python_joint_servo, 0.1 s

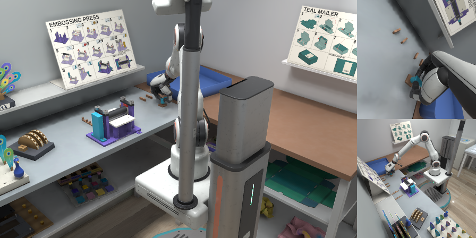R joints 40 19 111 47 20 -100, 577 -374 26, 3 -31 -95, 100 4 2, 5, tips 24 46 154, 26 82 156, 9 62 100, -14 57 89, -30 56 80. Torso joints 401. Base. Camera -752 971 889, 60 -66 -46, -73 -68 2
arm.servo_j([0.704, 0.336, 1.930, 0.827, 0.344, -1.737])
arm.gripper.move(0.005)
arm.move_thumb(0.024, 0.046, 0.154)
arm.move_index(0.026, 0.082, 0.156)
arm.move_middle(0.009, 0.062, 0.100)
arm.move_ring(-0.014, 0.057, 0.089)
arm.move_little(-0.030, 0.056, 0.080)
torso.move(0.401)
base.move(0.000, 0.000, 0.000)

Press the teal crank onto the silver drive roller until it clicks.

arm.servo_j([0.706, 0.313, 1.915, 0.717, 0.392, -1.647])
arm.gripper.move(0.000)
arm.move_thumb(0.027, 0.067, 0.144)
arm.move_index(0.030, 0.061, 0.144)
arm.move_middle(0.009, 0.062, 0.096)
arm.move_ring(-0.014, 0.057, 0.085)
arm.move_little(-0.029, 0.057, 0.078)
